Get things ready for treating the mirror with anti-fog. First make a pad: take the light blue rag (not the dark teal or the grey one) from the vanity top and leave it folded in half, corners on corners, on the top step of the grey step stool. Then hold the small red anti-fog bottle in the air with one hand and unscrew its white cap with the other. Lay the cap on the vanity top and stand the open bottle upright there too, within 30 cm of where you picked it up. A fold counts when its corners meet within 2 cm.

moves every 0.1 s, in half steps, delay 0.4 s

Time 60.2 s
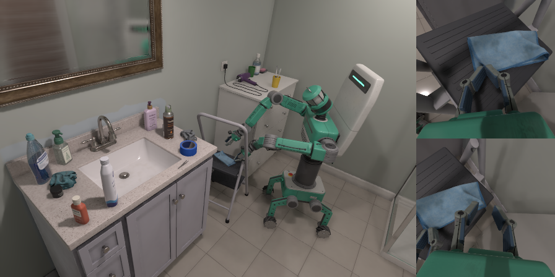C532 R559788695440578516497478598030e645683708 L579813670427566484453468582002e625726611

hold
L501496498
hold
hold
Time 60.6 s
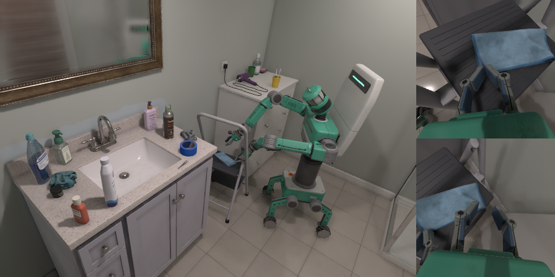C532 R559788695440578516497478597030e645683708 L581815667431569480449471581002e624727609

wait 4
R509468500501500503500 L502498501500500500514
R513440500499500506503
R515426501497500507500e523448502
R515430501497500505505e525452503 L501494498
R513430502497500505500e526454506 L509488500
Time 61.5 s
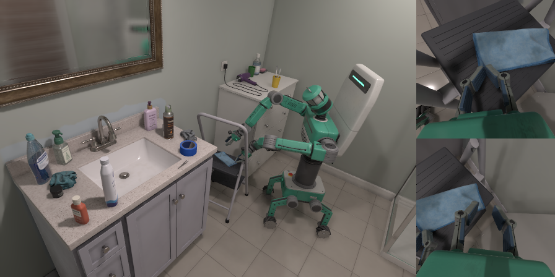C532 R559786695439578516497478597030e646681708 L581815667431569480448472581002e624727609

R515430501497500505504 L514474502
R515430501497500505500 L518462504
R515432501497500505500 L521458503500500500508
R513430500497500505500 L521450503
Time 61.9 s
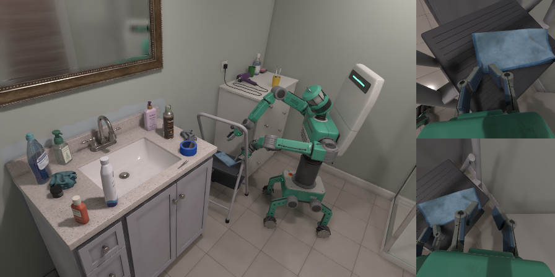C532 R562772695436575515498479598035e653668708 L581814667431569480448472581016e624726610

R515430501497500507503 L523442502500500500515e495466491
R516434499497500507500 L528434498499502497500e492462483
R519440498499500506500 L527430489498506495504
R521446497498502508500 L526428477497514488500
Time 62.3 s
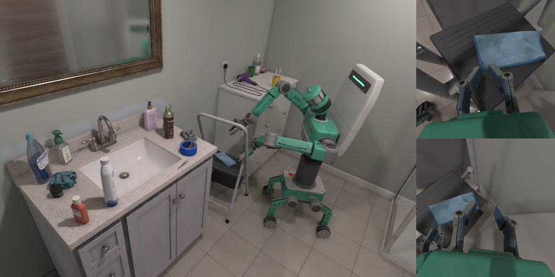C532 R565757696432573513499482598036e660658711 L585807668431569480449472581016e623719609

R524456496497502507504 L529430467495522482504
R525464494496500509500 L529432458494526480500e485440424
R528470493496500509500 L529434454492528479505e488446417
R530474492496500509500 L527434453492528479500e495446418
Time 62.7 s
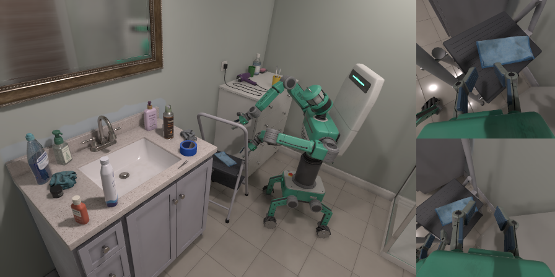C532 R569743696428569511500484599039e667649713 L592791666433572483452475584035e621707603

R529474494496500509504 L527432453492528479504e500446416
R531476495496500509500 L527428453493528477500e504452416
R529474494496500509500 L523424456493528477500e508458418
R530474492496500509500 L519418456492526479500e513460420
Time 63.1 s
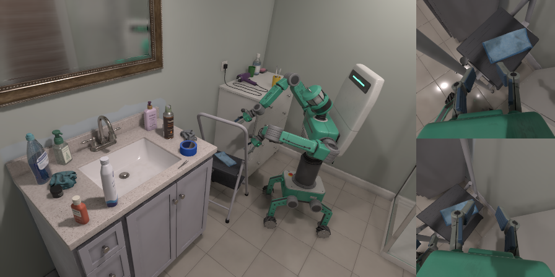C532 R574737695424565510502487599043e673645717 L597778658441580492465484592044e619693586

R532474493498500510504 L515414459492526479500e517464426
R531474495498500510500 L512408461494526480500e520468430
R529474494496500509500 L512402461494526480500e522472435
R529474494496500509500 L512402461492526479500e522474444
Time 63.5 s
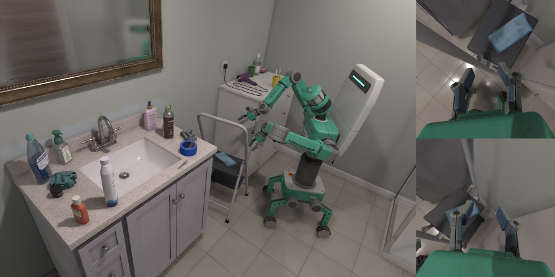C532 R580732694420559507502491600047e678642723 L603762648454589499484493598048e621683567

R529474494496500509504 L511402463492526479500e520480454
R530474497496500509500 L509402462492526479500e518484462
R530474497496500509500 L509404462492526479500e516486470
R531474495496500509500 L511402463494528480500e515484478
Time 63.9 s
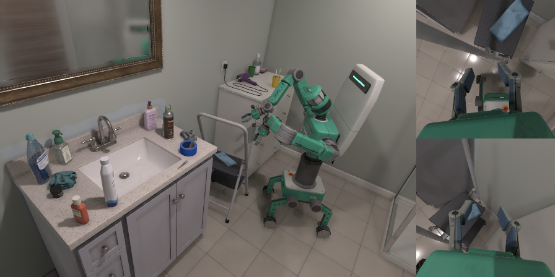C532 R588726692415553506503494600051e683639727 L606740638470595503506499600048e627676553

R529474494496500509504 L511402463494526480500e514484484
R529474494496500509500 L511402463492526479500e512484494
R529476496497500507500 L510410465493524481500e515476501
R519484498 L508444479495514487500e514478502
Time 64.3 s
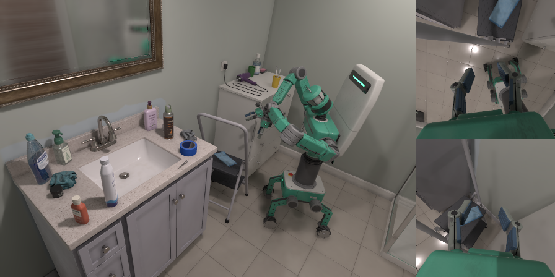C532 R593721691412548504503497600055e688637731 L608722631484599503523501597048e631672545

R507492499499500502500 L503480493
L500498500498500499500
hold
hold
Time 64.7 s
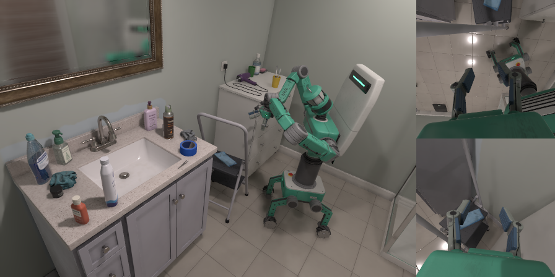C532 R599716690410543503503500600059e692636733 L610702623499600501541500591048e634667544

hold
R503498504 L501498503
R503500504 L503500504
hold
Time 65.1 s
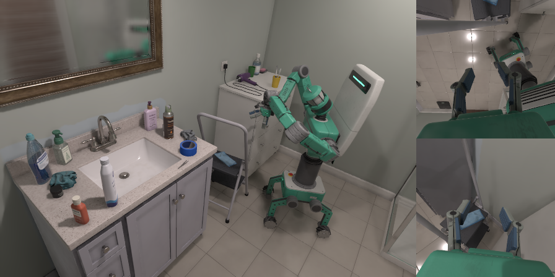C532 R599716690409542503503500600059e692636733 L610701623500600500542500591048e635667544

L502498501
hold
hold
R502494501 L502494501
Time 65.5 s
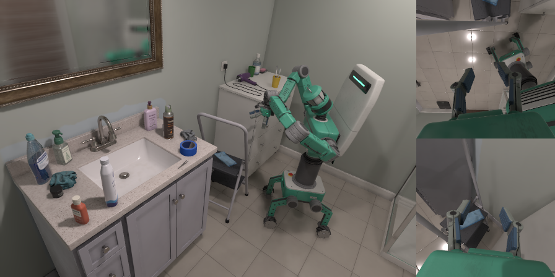C532 R599717690409542503503500600059e692636734 L610702623500600500542500591048e634667545

R502488501e497490496 L502488501e497494501
R502478501e495480496 L502478501e497484501
R502468501e495472497 L502470501e497474501
R504462502e496466500 L502462501e497466501
R504454502e497460501 L502454501e499460502
R502446501e503456499 L504446502e501454503
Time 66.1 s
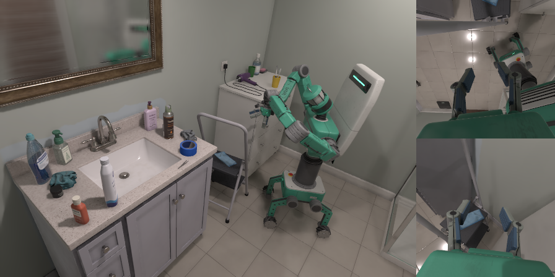C532 R599714690409542503503500600059e692633733 L610699623500600500542500591048e634665545

R503444499e503456499 L504444502e501454503
R503452499e498458499 L503450499e499458502
R502458501e494462499 L503456499e497462501
R502458501e496462500 L502458501e497462501
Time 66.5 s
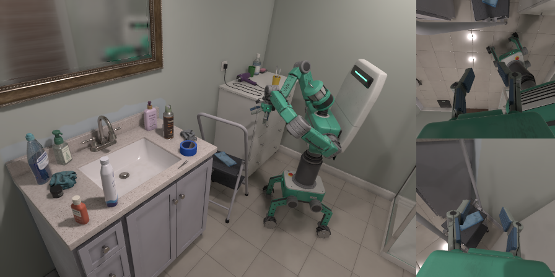C532 R599703691409542503503500600059e693624733 L610688623500600500542500591048e635656545

R502454501e496462500 L502456501e499460502
R502458501e493462501 L502458501e499460502
R502458501e494462499 L502456501e497460501
R502456501e496460500 L502456501e499460502
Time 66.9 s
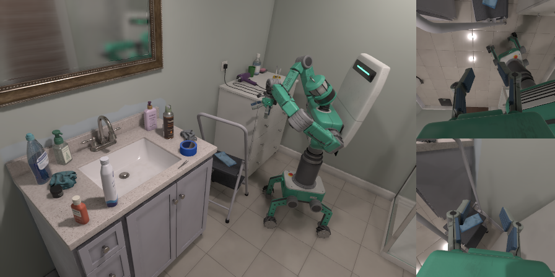C532 R599695690409542503503500600059e694615733 L610680623500600500542500591048e635646545

R502456501e496460500 L504456502e497462501
R504456502e496462500 L504456502e497462501
R502456501e496462500 L502456501e499460502
R502456501e494462499 L502458501e497462501
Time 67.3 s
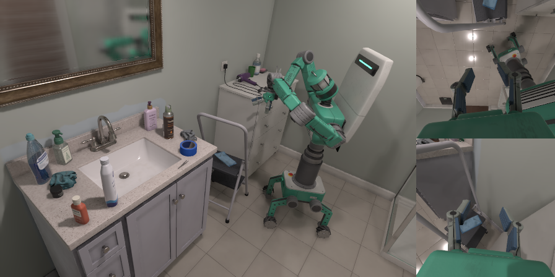C532 R599684690409542503503500600059e694606733 L610669623500600500542500591048e635637545

R503456499e496460500 L504456500e497462501
R503456499e496462500 L503456499e499460502
R502456501e496462500 L502456501e499462502
R504458502e496462500 L502458501e497462501
